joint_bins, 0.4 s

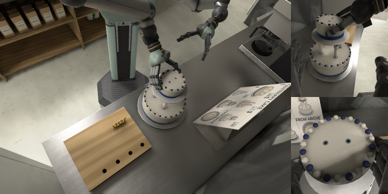R joints 121 0 -108 119 -62 -34 -86, 519 134 248, 72 35 -60, 42 -91 -1, 110, tips 0 -66 146, 23 63 147, 0 62 147, -23 58 147. L joints -35 41 67 144 -67 29 160, 369 285 283, 61 -74 -29, -77 -64 0, 126, tips 0 76 145, 23 -74 147, 0 -74 147, -23 -74 147. Torso joints 757. Camera 940 -121 932, -45 17 -88, 18 98 10

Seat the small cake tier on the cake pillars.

122 125 122 128 131 119 128 194 128 128 128 128 128 128 128 128 128 128 128 128 128 128 128 128 128 128 128 255 128 128 128 128 128 128 128 128 128 128 128 128 128
